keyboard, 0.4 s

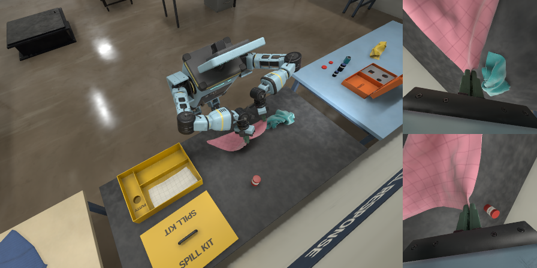R 231 998 565, 26 93 -27, 82 -36 -45, 3. L 366 993 726, 35 90 -24, 8 23 97, 3. Base. Camera 1973, -5 85 53, 100 6 0

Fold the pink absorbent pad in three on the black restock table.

R> a18 r70 s30 k6 e8 l9 L> d27 r70 s60 k3 e12 l10
